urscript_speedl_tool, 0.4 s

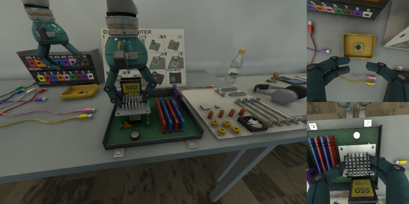R -57 148 245, 0 100 1, -99 0 -13, 48, tips 0 -33 145, 12 33 146, -12 33 146. L -337 109 409, -3 100 9, 98 1 20, 33, tips 0 26 130, 12 -24 131, -12 -25 131. Base. Head -8 33. Camera 234, 0 54 84, 100 0 0

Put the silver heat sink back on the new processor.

speedl(in_tool([-0.001, 0.001, 0.019, 0.00, 0.00, 0.00]), a=5) # right
rq_move(187) # right
set_thumb([0.000, 0.000, 0.000]) # right
set_index([0.000, 0.000, 0.000]) # right
set_middle([0.000, 0.000, 0.000]) # right
speedl(in_tool([0.000, 0.000, 0.000, 0.00, 0.00, 0.00]), a=5) # left
rq_move(188) # left
set_thumb([0.000, 0.000, 0.000]) # left
set_index([0.000, 0.000, 0.000]) # left
set_middle([0.000, 0.000, 0.000]) # left
set_base([0.000, 0.000, 0.000])
set_head([0.00, 0.00])
